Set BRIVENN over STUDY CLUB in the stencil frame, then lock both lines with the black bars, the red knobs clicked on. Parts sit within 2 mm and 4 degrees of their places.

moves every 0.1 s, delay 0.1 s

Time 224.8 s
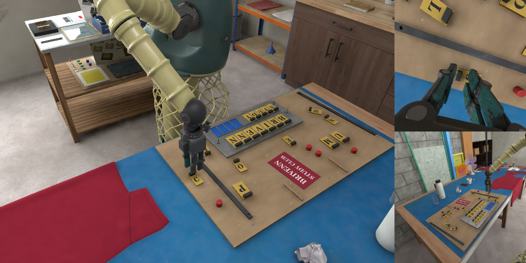C540 R499697440500600500557500418026e430560496

R500515500e514500494
R500512501
R500507501
R500503501
hold
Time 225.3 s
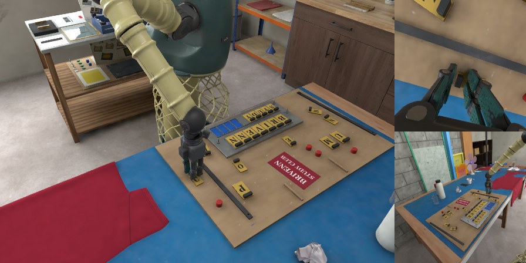C540 R499704439500600500557500418026e434561493

hold
R500499501500500500475
hold
hold
hold
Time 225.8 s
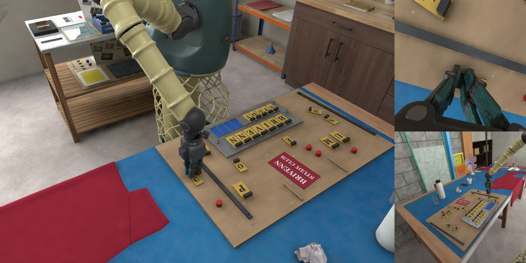C540 R499704439500600500557500418012e434561493

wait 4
R500500500
R499500500
hold
hold
hold
R500496500
R501491501500501500500
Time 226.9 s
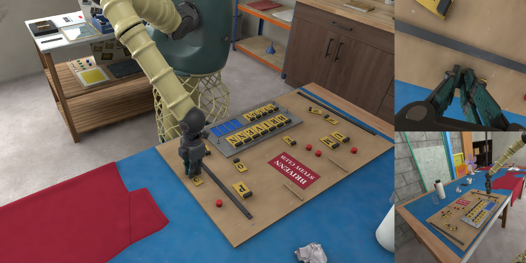C540 R498703439500600500557500418012e433560494

R502485503500503500500
R504481506500507500500
R509479512500515500500e508481510
R514482519501524500500
R518487524501531499500
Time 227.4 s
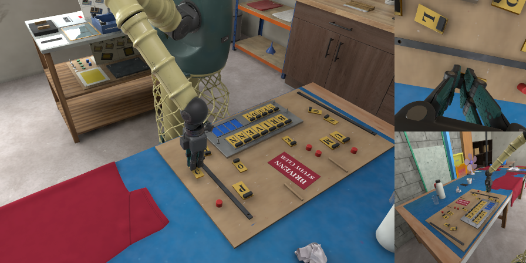C540 R503693446501600500530500405012e437551498

R520493527501535499500
R521497529501537499500e539474508
R522498529501538499500
R521499528501538498500
R521499528500538498500
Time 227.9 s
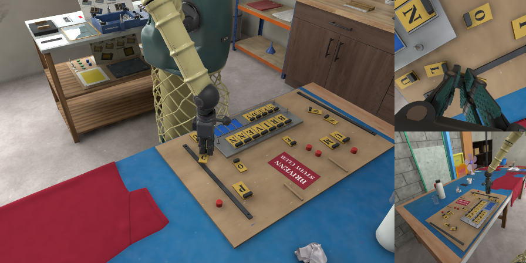C540 R513692460503600500466501406012e461536504

R521499529500538498500
R521499529500538498500
R521499528500538498500
R520499528500538499500
R521499528500537499500
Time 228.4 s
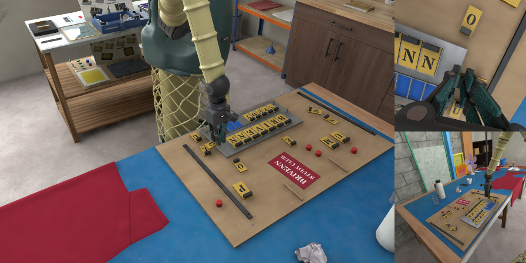C540 R525692475505600496412503453012e491525515

R521499529499537499500
R521499528499538499500
R520499528499538499500
R520499528499537499500
R520499528499537499500
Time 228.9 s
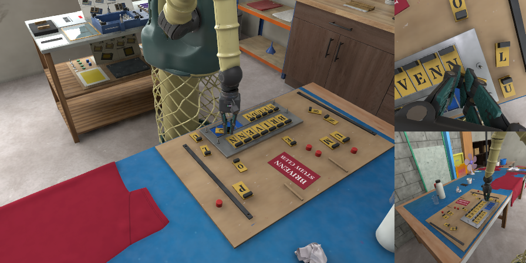C540 R536692491502600491403504524012e519521531

R521500529499538500500
R520500528499537500500
R518500525499532500500
R515500521499527500500
R510503514500519500500
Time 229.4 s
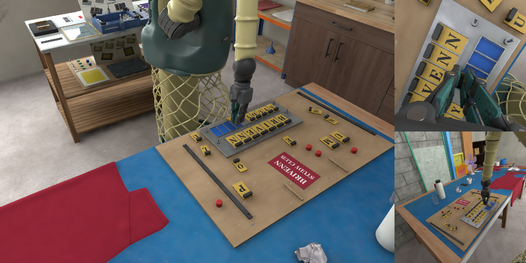C540 R546692505495599489438506578012e542522552

R505505508500510500500
R502506502500504499500
R500504500
R500502501
hold
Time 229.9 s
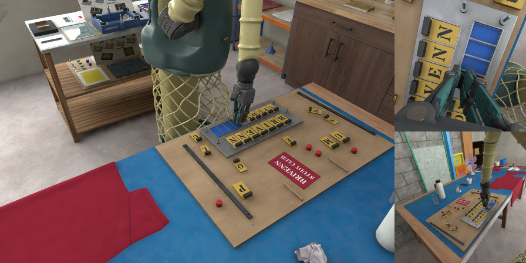C540 R548695507495599490446506584012e545524552

hold
hold
hold
hold
R500504500
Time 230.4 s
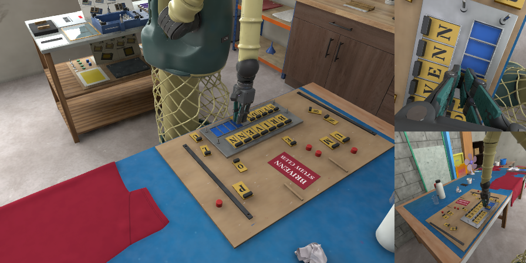C540 R548695507495599490445506584012e545524552

R500509499500500501500
R500510499
R500508500
R500505501
R500503501
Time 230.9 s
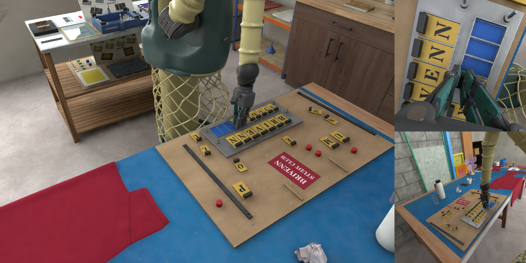C540 R548699507494599490445506584012e548528548

R501501503
R501502505
R500503503503500498500
R499504501506500496500
R499505500508500496500
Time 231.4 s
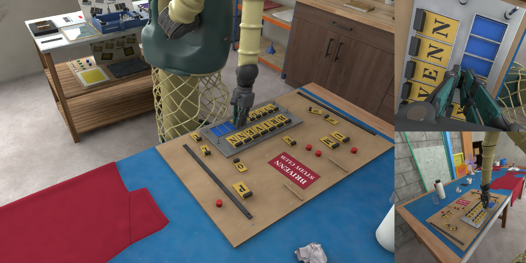C540 R548700508497600493446504584012e543527543

R499504500506500497500
R499503500503500498500
R500502501
hold
hold
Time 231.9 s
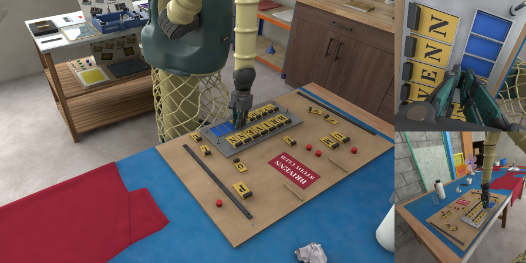C540 R547701507500600499446501584012e538527537

R500502501500500500510
hold
hold
hold
hold
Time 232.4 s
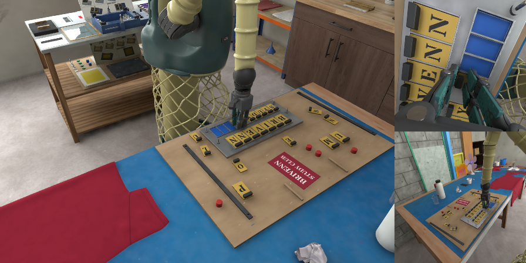C540 R548701507500600499446501584021e537527536

hold
R500497501
R499492500
R496486497500501500500e493491509
R492484491500502500504e489489508
R482486479500503500500e484492498
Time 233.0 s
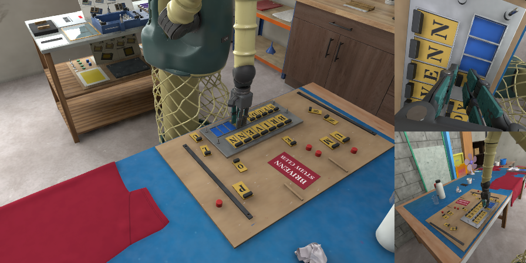C540 R545695504500600499448501585026e534524540

R471491467500505501500e478496487
R463496457501508500500e474501477
R458499452500508500500e474505472
R456500451500508500500e474507472
R457500452500509501500e476509473
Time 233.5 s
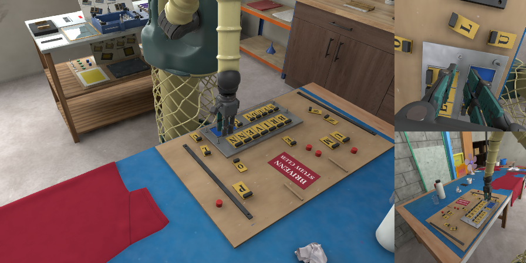C540 R526694482501600500459500591026e520525527

R462502457499508501500e480510476
R469504465499506500500e485510480
R481505478e492509486
R491504490499502501500e497505492
R497502497e501502497
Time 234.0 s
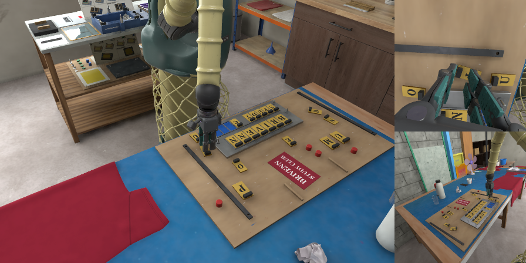C540 R511696466501600500468500595026e511529517

hold
hold
R501505501
R501511501
R500514500
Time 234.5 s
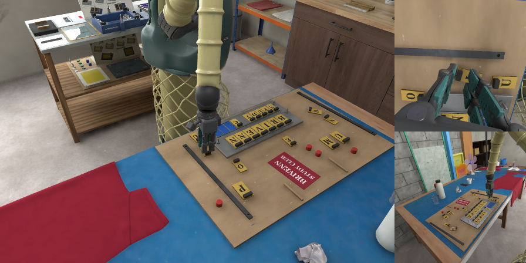C540 R511698466500600500468500595026e512531515

R500514499
R500512500
R500508501
R500504501
hold
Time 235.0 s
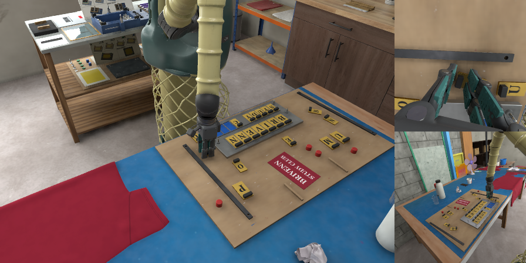C540 R511704466500600500468500595026e512535511

hold
R501499500500500500475
hold
hold
hold
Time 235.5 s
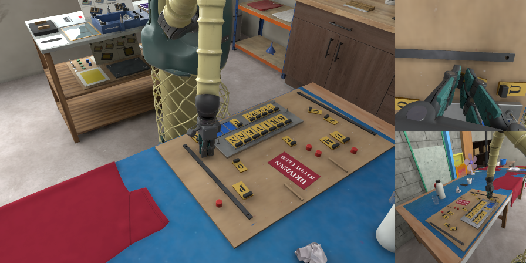C540 R511704466500600500468500595012e512535511

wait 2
R500496501
R500492501
R502486503500499500500
R506482507500498500500
R513481516499497501500
R521482526498495502500
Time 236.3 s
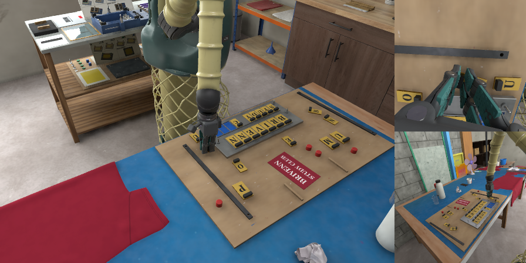C540 R514697470500600499466501594012e514529518

R529486536497493503500
R534491543497492503500
R537495546497491502500
R536498545498491502500
R531500539498493502500
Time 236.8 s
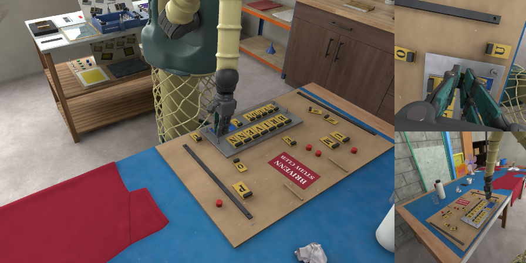C540 R530692490495600493453504588012e532523539

R525502531498494501500
R517504521499496500500
R509505511500498499500
R503505504
R501504501
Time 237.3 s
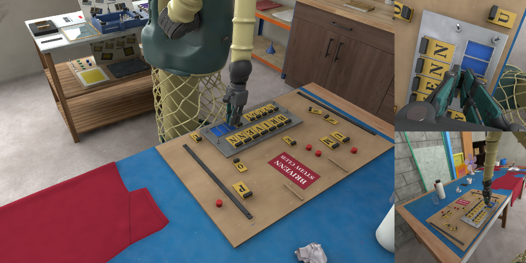C540 R540694502495599490446506584012e539523546

R501502500
hold
hold
hold
hold
R499505500499500501500
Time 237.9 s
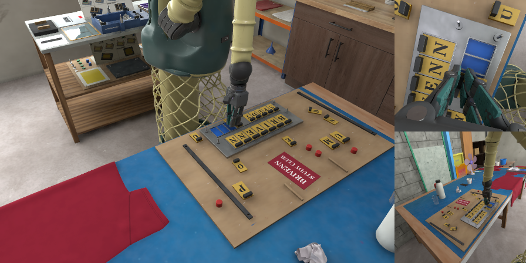C540 R540695502495599490446506584012e539524545

R499510500
R500510500
R500508500
R500505501
R500503501
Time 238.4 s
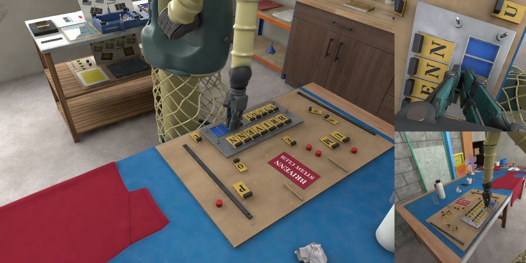C540 R540699502494599489446506584012e542527542

R501502503
R501502505
R500503503503500498500
R499504501507500496500
R498505500508500496500
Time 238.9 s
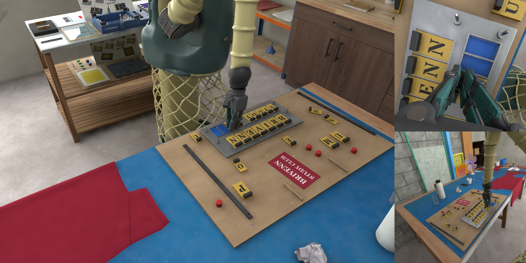C540 R540701503498600495446503584012e537527537

R499505500506500497500
hold
R500502501
hold
hold
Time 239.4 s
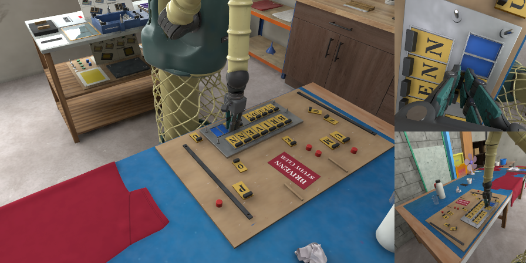C540 R540701503499600499446501584012e532527532

R500502501501500499510
hold
hold
hold
hold
